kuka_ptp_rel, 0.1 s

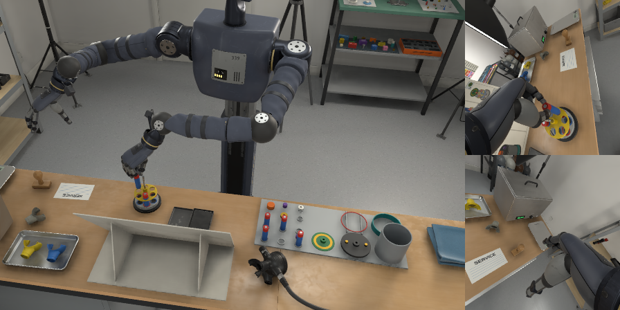R joints -7 70 21 114 43 -93 60, 440 -540 234, 0 0 -100, 65 -76 0, 96, tips 15 -12 123, 21 106 124, 4 106 125, -13 107 122, -28 104 102. L joints 77 -4 -93 81 52 -57 44, 485 -216 135, 0 -1 -100, -64 77 -1, 5, tips 16 -33 124, 16 -60 125, 7 -45 62, -10 -43 56, -22 -42 51. Torso joints 829. Base. Camera 1375 335 1112, -73 -18 -66, -26 96 3

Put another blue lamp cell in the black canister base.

R: PTP_REL {A1 0.07, A2 0.06, A3 -0.10, A4 0.04, A5 0.01, A6 -0.03, A7 0.08}
L: PTP_REL {A1 -0.17, A2 0.12, A3 -0.09, A4 -0.02, A5 -0.13, A6 0.18, A7 -0.05}
L: GRIP(0.0)
